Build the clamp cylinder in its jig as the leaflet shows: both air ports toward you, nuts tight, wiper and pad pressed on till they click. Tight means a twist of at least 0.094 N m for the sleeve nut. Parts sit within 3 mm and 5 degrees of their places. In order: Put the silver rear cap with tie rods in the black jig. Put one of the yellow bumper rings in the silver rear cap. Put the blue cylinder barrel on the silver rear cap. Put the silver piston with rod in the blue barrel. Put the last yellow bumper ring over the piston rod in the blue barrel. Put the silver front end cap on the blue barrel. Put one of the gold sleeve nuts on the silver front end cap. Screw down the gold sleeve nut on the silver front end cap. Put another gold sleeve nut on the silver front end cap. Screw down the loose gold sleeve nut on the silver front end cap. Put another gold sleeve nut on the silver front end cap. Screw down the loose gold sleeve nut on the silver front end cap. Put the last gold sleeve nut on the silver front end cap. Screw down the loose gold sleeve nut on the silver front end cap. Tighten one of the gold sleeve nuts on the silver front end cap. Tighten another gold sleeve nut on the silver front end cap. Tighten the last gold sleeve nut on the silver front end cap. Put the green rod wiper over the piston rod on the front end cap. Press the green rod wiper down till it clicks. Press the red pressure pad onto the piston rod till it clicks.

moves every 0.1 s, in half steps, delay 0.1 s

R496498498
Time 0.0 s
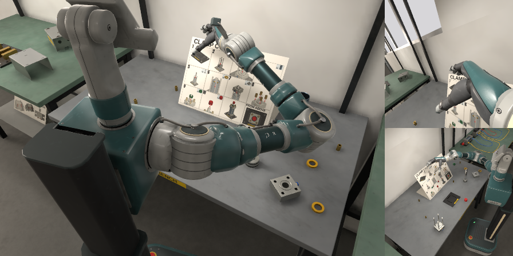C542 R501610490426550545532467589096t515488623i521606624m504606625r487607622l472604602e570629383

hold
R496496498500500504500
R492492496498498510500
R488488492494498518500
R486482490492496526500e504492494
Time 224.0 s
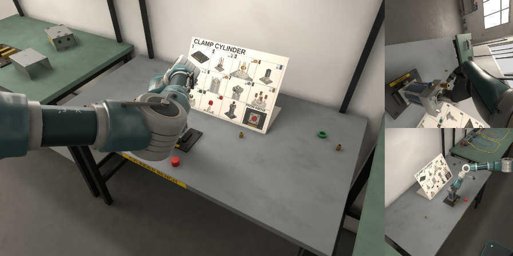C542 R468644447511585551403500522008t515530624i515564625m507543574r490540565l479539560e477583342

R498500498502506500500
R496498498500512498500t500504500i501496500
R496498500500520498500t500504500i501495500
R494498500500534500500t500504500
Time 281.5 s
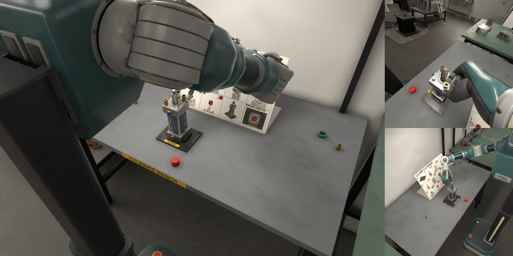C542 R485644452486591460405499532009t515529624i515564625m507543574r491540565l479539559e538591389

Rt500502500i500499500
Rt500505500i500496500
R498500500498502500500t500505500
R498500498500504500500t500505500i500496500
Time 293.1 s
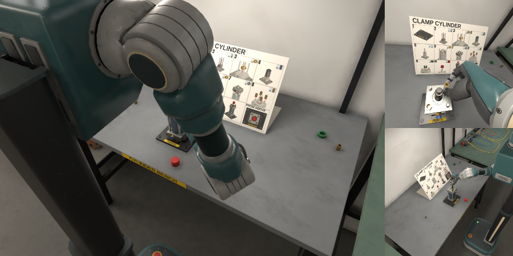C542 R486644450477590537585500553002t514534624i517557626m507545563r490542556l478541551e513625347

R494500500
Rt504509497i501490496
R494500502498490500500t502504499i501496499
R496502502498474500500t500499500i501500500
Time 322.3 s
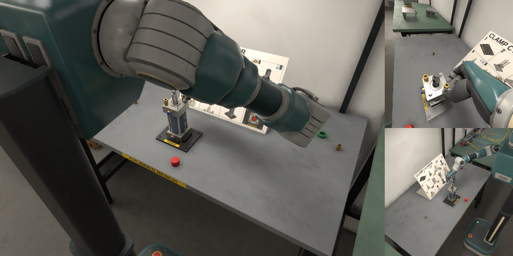C542 R485645452458590488472500596010t514529624i515564625m506545571r490540564l478539558e550598361

R496500498500498500500
Rm500500502
R498500500t501502500i500499500m500499502
R498500500t500505500i500496500m500499502
Rt500505500
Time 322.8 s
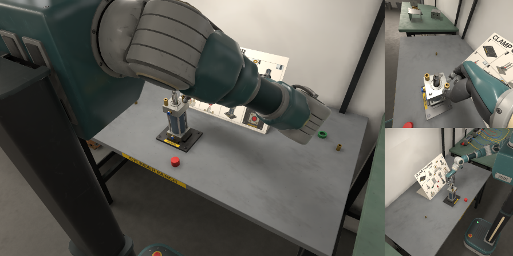C542 R485645452458590488470499595009t515530624i515564625m506544573r490540566l478539559e551597362

Rt501500500i500496500
Rt500499500i500496501
Ri500496500
Ri501494500
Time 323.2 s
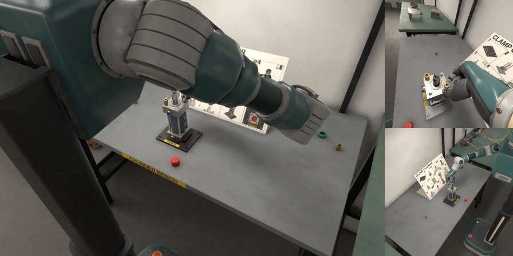C542 R485645452458590487470499595005t515531625i516559626m506544574r490540566l478539559e551597362

Ri501493500
Rt500507498i501494498
Rt502521493i503482491m500500497r500500498l501500499
Rt504532487i506472484r500500497l501500497
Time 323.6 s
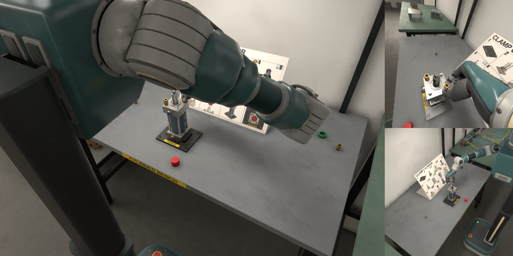C542 R485645452458590488470499595003t515531624i516555626m506544574r490540565l478539559e551597362

Rt504535484i507468481m500500497
Rm500500497r500500497l501500497
Rm500500497r500500497
Rm500500497l500500498
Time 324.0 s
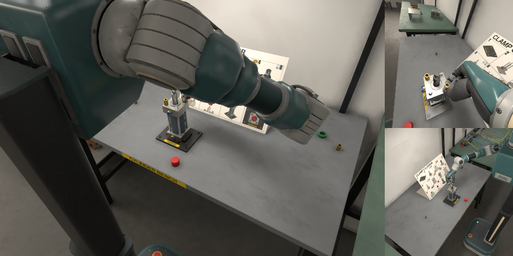C542 R485645452458590487470500595001t515534624i516555625m506544570r491540562l479539555e551597362

Rm500500497r499500497l500500498
hold
Rm500500497r500501497l500501498
R498498500500502500500
R498500498500522500500m500500497
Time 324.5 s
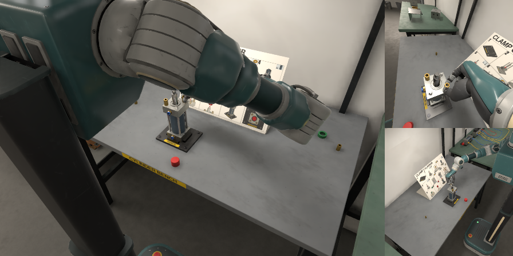C542 R485645452458590487470500595001t515534624i516555625m507544565r490541558l479540552e551597362

R500500496500546498500m500501498r499501499l500501499
R498500492500564498500
R498500494500566500500
R498500496502546500500t507533485r500502499l500501499
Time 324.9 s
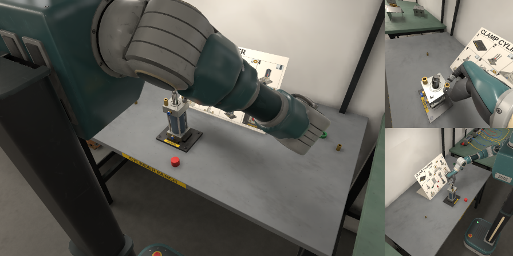C542 R485645451457590501502500600001t513534624i516555625m507545563r490542557l478541551e546604354

hold
R500500500500504498500
hold
R498500500500500500500
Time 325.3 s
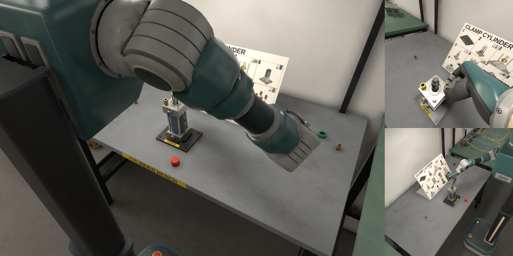C542 R486645451457590507516500599001t513534624i517555625m507545563r490543556l478542550e544607352

hold
hold
R496500496500530500500
R496498494500554500500
R496498494500548500500
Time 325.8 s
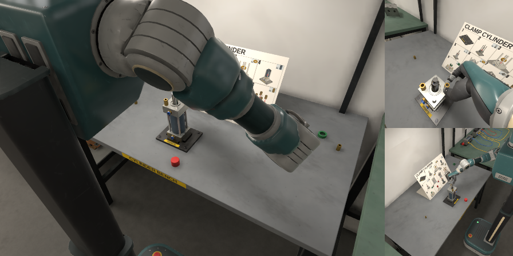C542 R486645451458590512528500596001t513534624i516555625m507545563r490543556l478542550e539612349

hold
Rt509533484i506469482
hold
hold
